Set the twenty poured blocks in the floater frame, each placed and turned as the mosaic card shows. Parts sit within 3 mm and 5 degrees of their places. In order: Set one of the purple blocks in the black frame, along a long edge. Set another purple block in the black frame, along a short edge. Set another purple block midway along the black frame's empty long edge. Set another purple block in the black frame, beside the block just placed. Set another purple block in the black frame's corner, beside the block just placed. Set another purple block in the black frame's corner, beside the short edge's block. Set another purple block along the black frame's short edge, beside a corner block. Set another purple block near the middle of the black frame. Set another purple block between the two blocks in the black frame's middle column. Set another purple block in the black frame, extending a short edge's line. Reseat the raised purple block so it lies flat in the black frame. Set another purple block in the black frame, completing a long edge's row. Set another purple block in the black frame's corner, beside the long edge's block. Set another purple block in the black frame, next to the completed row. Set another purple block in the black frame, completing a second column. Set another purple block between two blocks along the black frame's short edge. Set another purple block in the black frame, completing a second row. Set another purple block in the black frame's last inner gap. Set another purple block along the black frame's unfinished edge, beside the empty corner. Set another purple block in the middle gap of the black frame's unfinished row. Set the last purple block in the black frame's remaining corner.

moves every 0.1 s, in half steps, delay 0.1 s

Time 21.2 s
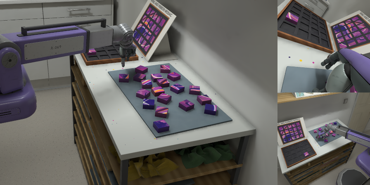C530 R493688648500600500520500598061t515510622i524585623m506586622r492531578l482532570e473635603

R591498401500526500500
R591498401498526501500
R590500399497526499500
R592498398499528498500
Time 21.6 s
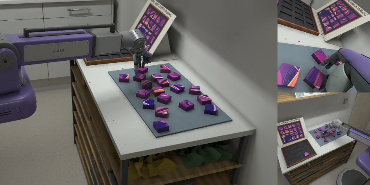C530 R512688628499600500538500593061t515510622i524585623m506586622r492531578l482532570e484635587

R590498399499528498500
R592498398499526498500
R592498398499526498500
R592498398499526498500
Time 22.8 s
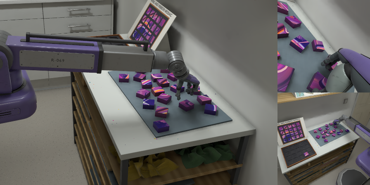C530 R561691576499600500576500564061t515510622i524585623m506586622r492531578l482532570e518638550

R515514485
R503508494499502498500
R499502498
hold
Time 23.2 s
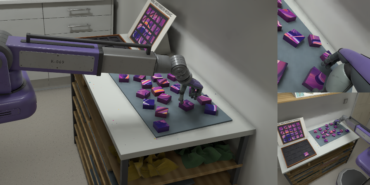C530 R563693574500600500578500563061t515510622i524585623m506586622r492531578l482532570e519640549

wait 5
R497498499
hold
hold
hold
R499520498t500502500i500498500m500497500
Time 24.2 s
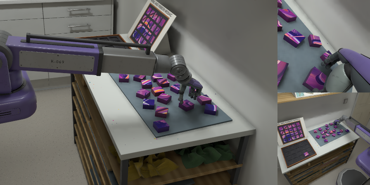C530 R562693574500600500578500563061t515510622i524585623m506586622r492531578l482532570e518640549

R499538498t500504500i500497500m500495500
R499534498
Rt500503500i500497500m500495500
Rt500503500i500497500m500496500
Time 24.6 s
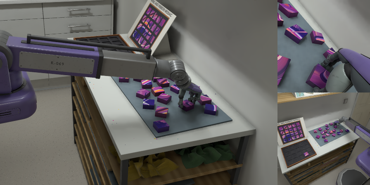C530 R562699574500600500578500563053t515513622i524582623m506581623r492531578l482532570e519645549

Rm500496500
Rt500503500i500498500m500496500
Rt500498500i500497500m500499500
Rm500501500
Ri500497500
Ri500495500
Ri500493500
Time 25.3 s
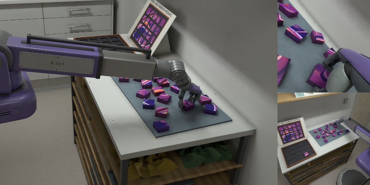C530 R562699574500600500578500563050t515513622i524577623m506579623r492531578l482532570e519645549

Rt500501500i500497500
Rt501511499i499495499m500495499r500500498l501500499
Rt501520496i499491498m500491498r500499496l501499496
Rt502524495i499487498m500489498
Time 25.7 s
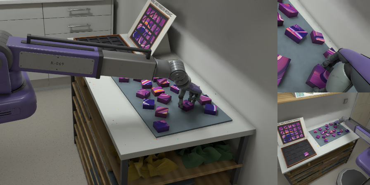C530 R562699574500600500578500563047t515514622i524575623m506577622r492531577l482532569e519645549

Rm500491498r500499496l501499496
Rt502522495i498484498m500489498r500499496l502500496
R499492498r500499496
R499482498t502523495r500499496l501500496
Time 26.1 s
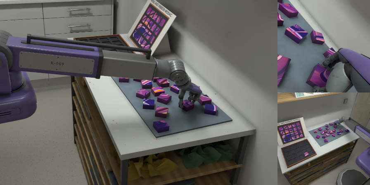C530 R562699574500600500578500563045t515515622i524574623m506575623r492530572l484531563e519645549

R499464498r500499496l500499496
R497444499500498500500
R497442499i499486497r500499496l500500497
R499464498r500499496
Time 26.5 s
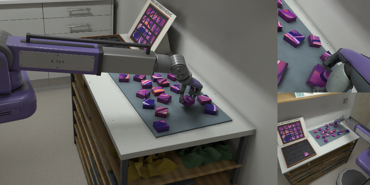C530 R562690574500600500577500563045t515515622i524574623m506575623r492528568l483531559e518637549

hold
Ri498486498r500500497l501500499
hold
R497498502
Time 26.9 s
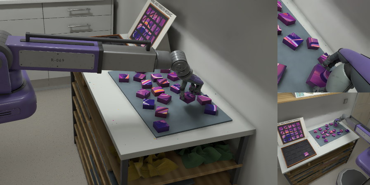C530 R563689574500600500577500563045t515515622i524574623m506575623r492528565l484531557e519636549

R489492513500496500500
R478486531500492500500
R460484556500484500500
R444486581500478500500
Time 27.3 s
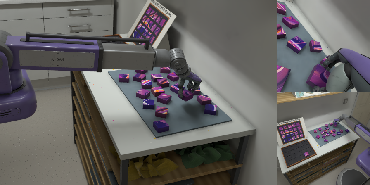C530 R558687580500600499574500568045t515515622i524574623m506575623r492528565l484531557e516634553

R432488600500474500500
R425492608502472499500
R423496609503470501500
R424498611501468502500
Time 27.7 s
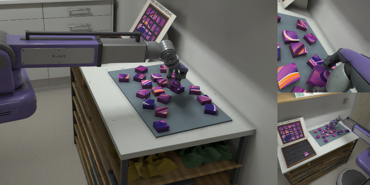C530 R544686601501600499559500581045t515515622i524574623m506575623r492528565l484531557e507633568

R424498611501468502500
R424498611501470502500
R423498609503470501500
R424498611503470501500
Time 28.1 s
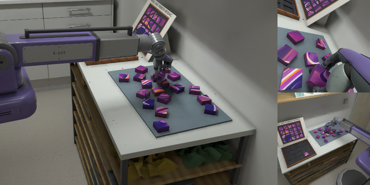C530 R529686624500600499541501591045t515515622i524574623m506575623r492528565l484531557e498633585

R424498611501470502500
R424496611501470502500
R424496611503468501500
R423498609503468501500
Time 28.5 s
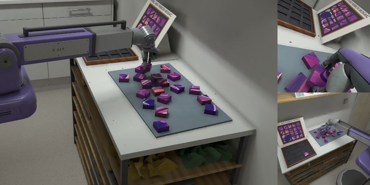C530 R513686647500600499520501598045t515515622i524574623m506575623r492528565l484531557e491633604

R424498611501470502500
R426498610500470500500t503524494m499490497r500501498
R426498610502470499500
R423498609503470501500
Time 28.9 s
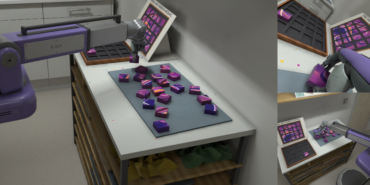C530 R498686669501600499499501600045t515515622i524574623m506575623r492528565l484531556e484633624

R425498608503470501500
R428502604501470502500
R436506595501474502500
R442510585501478502500
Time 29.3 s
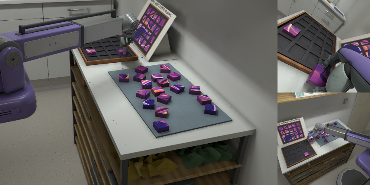C530 R483687691500600499478501598045t516515622i524575623m506575623r492529565l484531556e477634645

R455514564503482501500
R464516550503486501500
R478514531503492501500
R488512516500496500500
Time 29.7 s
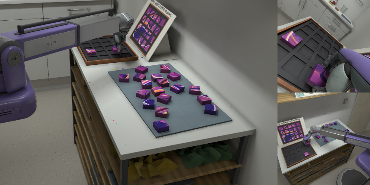C530 R475690702500600500469500595045t516515622i524575623m506575623r492529565l484531556e473637656

R497506502500498500500
hold
hold
hold
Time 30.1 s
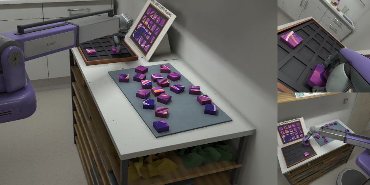C530 R475691703500600500468500595045t516515622i524575623m506575623r492529565l484531556e473638657

Rt501523494r499500498
hold
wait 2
R498506497500498500500
R498516497500494500500
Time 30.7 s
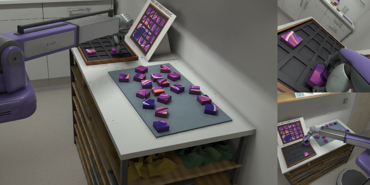C530 R475692703500600500467500595045t515515622i524575623m506575623r492528564l483531556e473639657

R498520497
R501518497
R501514497
R499510498
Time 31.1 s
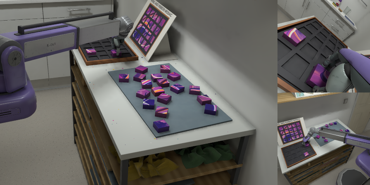C530 R475696703500600500465500594045t515515622i524575623m506575623r492528564l483531556e474643657

R499506498
hold
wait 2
R499500498t500512498i500493499m500495499r500500499l500500501
R499502498t500499500i500499500m500499500r500500501l501500500
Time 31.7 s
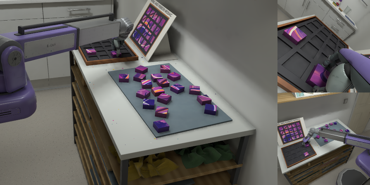C530 R475698703500600500465500594045t515515622i524575623m506575623r492528564l483531556e474644657

Ri500501500m500501500r499500500l501500500
Rr500500499l501500500
Rt500499500i500501500m500501500r500500499l499500500
Ri500501500m500501500l500500501
R501492497t500495500i500505500m500505500r500500501
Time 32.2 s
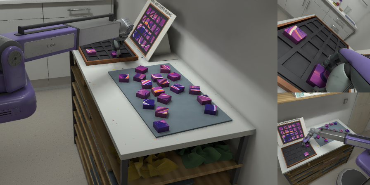C530 R475698703500600500465500594049t515513622i524577623m506577623r492528565l483531556e474644657

R501484497t500493500i500510500m500508500r500501506l500500506
R498470497t500496500i500508500l500500505
R500460496t499500500r500500506l499501509
R511456483500496500500t500503500r499502507l500500505
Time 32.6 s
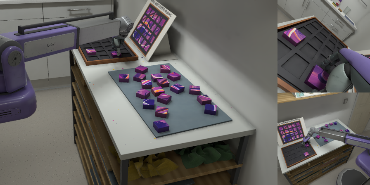C530 R475693703500600500465500594063t515508622i524586623m506585623r492529571l483531562e474640657

R526458465500492500500i500499500r499502505l500500506
R550464438500486500500t500501500r499502504l500500505
R569472418500480500500m501500500r500501502
R581482402500478500500l500501502
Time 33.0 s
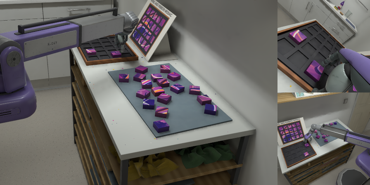C530 R484686692501600500457500590060t515510622i524585623m506585623r491531577l482531568e484634649

R583492399500476500500r500500501l500501502
R576500405498478501500
R568504416498480501500l500501502
R553508434498484501500l500501501
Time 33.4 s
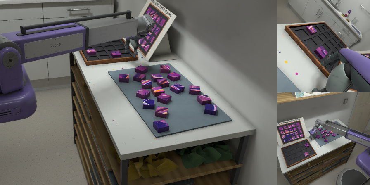C530 R500686674500600500444500583060t515510622i524585623m507585623r491531579l482532570e500634635

R541510450500488500500
R525508468r500500499
R513506482500496500500
R504502491
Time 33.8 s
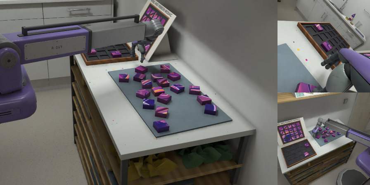C530 R506688666500600500439500579060t515510622i524585623m507585623r491531579l482532570e507636630

hold
hold
hold
B500504497
B499511491
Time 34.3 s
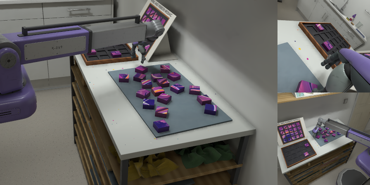C530 R506688666500600500439500579060t515510622i524585623m507585623r491531578l482532570e507636630

B498520485
R497498499 B497528479
B496536473
B496542468
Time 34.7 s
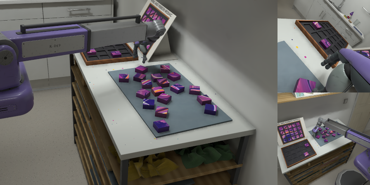C530 R509688667500600500444500583060t515510622i524585623m507585623r491531578l482532570e508636631

B496549463
B496555458
B495560455
B495564451
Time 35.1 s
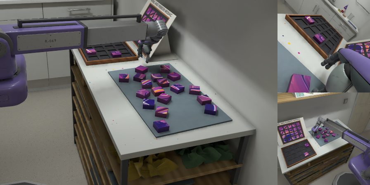C530 R515688669500600500454500589060t515510622i524585623m507585623r491531578l482532570e510636634

B495566450
B495568448
B495570446
B495570447
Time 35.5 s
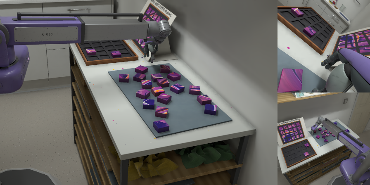C530 R524688671500600500469500595060t515510622i524585623m507585623r491531578l482532570e512636636

B495568449
B495565450
B496562452
B496559455
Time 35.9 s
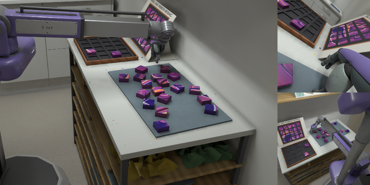C530 R532688671500600500483500599060t515510622i524585623m507585623r491531578l482532570e515636638

B496554459
B496548464
B496542469
B496534474
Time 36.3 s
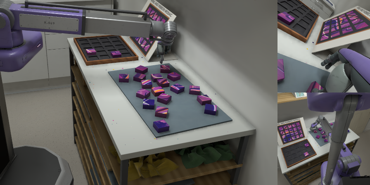C530 R538689671500600500494500600060t515510622i524585623m507585623r491531578l482532570e518636640

B497525480
B498518486
B499510493
hold
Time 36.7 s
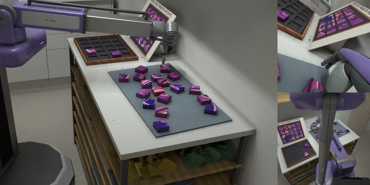C530 R540689670500600500499500600060t515510622i524585623m507585623r491531578l482532570e519636640

hold
hold
hold
R506496485500502500500
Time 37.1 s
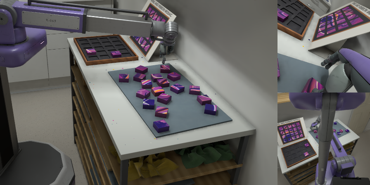C530 R540689670500600500499500600060t515510622i524585623m507585623r491531578l482532570e519636641

R514496472500504500500
R516516468500506500500
R511534478
R504530486
